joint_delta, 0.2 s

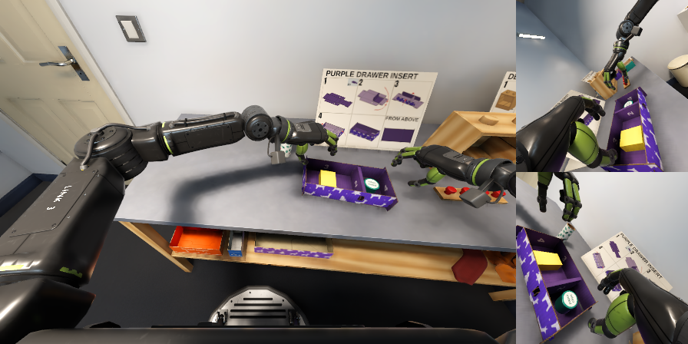R joints 71 104 -78 117 95 -25 -13, 433 -432 123, 37 1 -93, 87 36 35, 52, tips 15 13 125, 24 80 125, 7 80 125, -10 40 66, -21 39 60. L joints 86 15 -87 89 94 -28 -13, 474 -179 151, 15 -44 -89, -11 88 -46, 63, tips 15 -8 124, 24 -86 125, 6 -86 125, -10 -41 66, -21 -39 59. Torso joints 310. Base. Head 0 48. Camera 100 -3 497, 67 0 -74, 0 -100 0

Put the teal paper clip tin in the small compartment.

R647539380462749476227499t500500500i500500500m500500500r500500500l500500500 L496500498499498503498500t500500500i500499500m500499500r500500499l500500500 T504 B500500500
